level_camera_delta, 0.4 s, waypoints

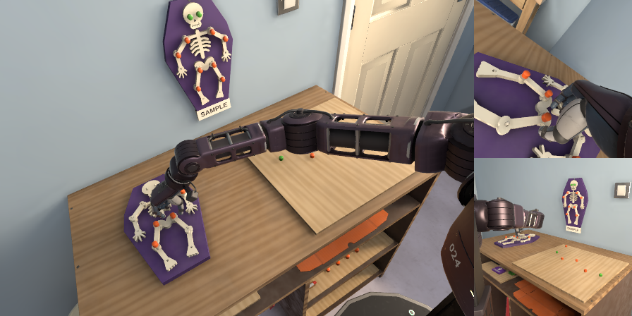R -259 594 426, 0 100 1, -99 0 -14, 23, tips 12 15 104, 12 63 105, 5 37 61, -9 34 54, -18 33 49. Base. Camera 640, -9 69 72, 99 13 0

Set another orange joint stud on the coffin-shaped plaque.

R505482503500500500501t500500500i500501500m500500501r500500501l501500501 B500500500
